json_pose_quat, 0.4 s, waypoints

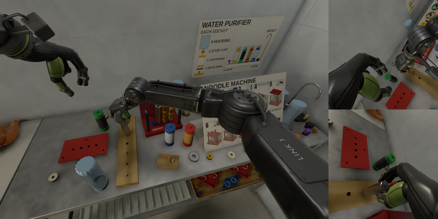R 512 194 942, 11 -4 -99, 34 94 0, 22, tips 15 30 124, 24 68 125, 5 65 124, -10 40 62, -21 39 56. L 422 256 1180, 1 0 -100, -99 17 -1, 35, tips 15 -22 124, 24 -72 126, 6 -72 125, -10 -40 66, -21 -39 60. Base. Head 2 43. Camera 106 6 1402, 72 2 -69, 3 -100 0
{"right": {"position": [0.512, 0.194, 0.942], "rotation": [0.058, 0.172, 0.983, -0.008], "gripper": 0.022, "thumb": [0.015, 0.030, 0.124], "index": [0.024, 0.068, 0.125], "middle": [0.005, 0.065, 0.124], "ring": [-0.010, 0.040, 0.062], "little": [-0.021, 0.039, 0.056]}, "left": {"position": [0.422, 0.256, 1.180], "rotation": [0.002, -0.645, 0.764, -0.004], "gripper": 0.035, "thumb": [0.015, -0.022, 0.124], "index": [0.024, -0.072, 0.126], "middle": [0.006, -0.072, 0.125], "ring": [-0.010, -0.040, 0.066], "little": [-0.021, -0.039, 0.060]}, "base": [0.000, 0.000, 0.000], "head": [0.031, 0.759]}

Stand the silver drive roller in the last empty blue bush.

{"right": {"position": [0.512, 0.194, 0.950], "rotation": [0.059, 0.174, 0.983, -0.008], "gripper": 0.007, "thumb": [0.018, 0.046, 0.119], "index": [0.022, 0.057, 0.122], "middle": [0.006, 0.060, 0.122], "ring": [-0.010, 0.041, 0.058], "little": [-0.021, 0.040, 0.053]}, "left": {"position": [0.422, 0.256, 1.181], "thumb": [0.015, -0.021, 0.124], "ring": [-0.010, -0.040, 0.065]}}
